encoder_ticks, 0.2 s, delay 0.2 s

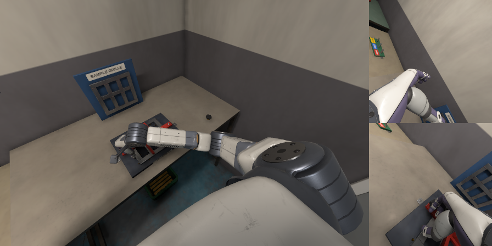R joints 36 24 -54 104 25 -74 33, 534 -33 64, 0 1 -100, 91 42 0, 23, tips 15 18 124, 15 69 125, 6 44 74, -10 40 66, -22 39 59. L joints 44 26 -22 135 2 -97 130, 571 181 464, 85 -51 -10, -49 -85 20, 96, tips 15 12 123, 21 -106 124, 4 -106 125, -13 -107 122, -28 -104 102. Torso joints 786. Base. Head -37 48. Camera 111 -49 646, 54 -40 -74, -60 -80 0
2463,2317,1435,3231,2327,1208,2424,23,15,18,124,15,69,125,6,44,74,-10,40,66,-22,39,59,2547,2339,1794,3585,2065,946,3524,96,15,12,123,21,-106,124,4,-106,125,-13,-107,122,-28,-104,102,786,0,0,2048,1630,2593

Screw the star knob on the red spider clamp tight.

2507,2279,1433,3133,2370,1254,2356,26,15,18,124,15,76,126,6,44,74,-10,40,66,-21,39,60,2548,2338,1793,3583,2064,947,3524,96,15,12,123,21,-106,124,4,-106,125,-13,-107,122,-28,-104,102,786,0,0,2048,1631,2593
